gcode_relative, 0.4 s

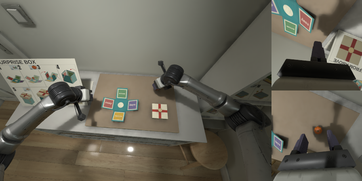R 575 -175 102, 32 13 -94, 39 -92 0, 59. L 499 224 134, 34 -23 -91, 3 97 -24, 0. Base. Head -4 60. Camera 226 -5 660, 49 -3 -87, -7 -100 0

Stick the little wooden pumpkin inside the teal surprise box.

T1 G91 G1 X4.7 Y0.5 Z-15.2 A0.1 B0.0 C-0.3 S55.6
T2 G91 G1 X6.0 Y-5.4 Z-32.1 A1.3 B-1.1 C-4.4 S0.0
